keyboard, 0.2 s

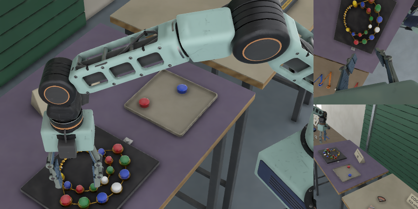R -172 888 665, 0 100 0, 100 0 4, 70. Base. Camera 1041, 0 71 71, 100 0 0

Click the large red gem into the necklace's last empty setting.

> d2 r1 s1 z2
